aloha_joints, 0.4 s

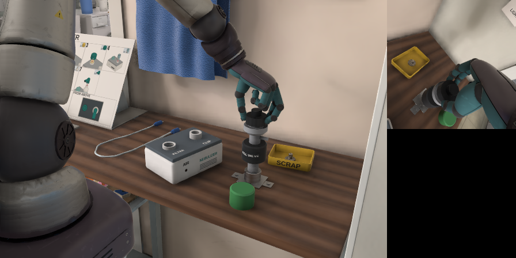R joints -22 32 -32 100 -27 39 87, 556 -114 172, 1 1 -100, 34 -94 0, 37, tips 14 19 124, 24 72 125, 5 71 125, -10 43 56, -22 42 51. Torso joints 678. Base. Camera -189 -396 489, 78 47 -41, 51 -86 -1
[-0.390, 0.565, -0.554, 1.748, -0.479, 0.683, 1.520, 0.39, 0.014, 0.019, 0.124, 0.024, 0.072, 0.125, 0.005, 0.071, 0.125, -0.010, 0.043, 0.056, -0.022, 0.042, 0.051, 0.678, 0.000, 0.000, 0.000]

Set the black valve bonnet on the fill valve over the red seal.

[-0.332, 0.868, -0.631, 1.275, -0.086, 1.452, 2.109, 0.23, 0.019, 0.061, 0.108, 0.021, 0.049, 0.119, 0.005, 0.050, 0.117, -0.010, 0.043, 0.056, -0.021, 0.042, 0.051, 0.678, 0.000, 0.000, 0.000]
